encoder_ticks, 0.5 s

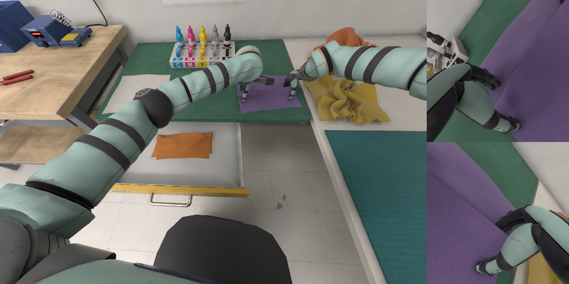R joints 105 46 -108 61 -97 44 -156, 725 -198 815, -7 -1 -100, 99 12 -7, 60, tips 13 3 105, 18 76 105, 4 74 105. L joints 90 17 -59 54 67 -88 86, 687 -14 815, -6 0 -100, -100 -7 6, 62, tips 13 -3 104, 18 -75 105, 4 -80 105. Torso joints 151. Base. Head 10 46. Camera 199 13 1244, 48 12 -87, 17 -98 -4
3246,2575,824,2741,941,2547,277,60,13,3,105,18,76,105,4,74,105,3069,2239,1378,2668,2814,1041,3026,62,13,-3,104,18,-75,105,4,-80,105,151,0,0,2048,2162,2571

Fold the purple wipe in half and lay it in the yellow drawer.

3246,2573,825,2738,943,2549,274,60,13,3,105,18,75,105,4,76,105,3064,2242,1378,2685,2819,1027,3040,58,13,-4,104,18,-75,105,3,-72,105,151,0,0,2048,2162,2571
